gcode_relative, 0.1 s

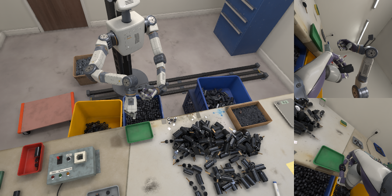R 693 -393 898, 1 0 -100, 80 -59 1, 13, tips 17 27 107, 17 65 108, 7 45 64, -10 43 57, -22 42 52. L 567 -243 885, -54 -64 55, -76 65 1, 21, tips 14 -31 126, 23 -67 125, 4 -67 124, -10 -35 101, -21 -38 54. Base. Camera 1117 -640 1808, -43 35 -83, 62 79 2

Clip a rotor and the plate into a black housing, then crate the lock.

T1 G91 G1 X-11.7 Y12.4 Z12.2 A-0.1 B0.1 C2.0 S0.0
T1 M100 (thumb) 0.3 1.0 -0.4
T1 M100 (index) 0.4 -1.0 -0.5
T2 G91 G1 X0.0 Y0.0 Z0.0 A0.0 B0.0 C0.0 S6.9
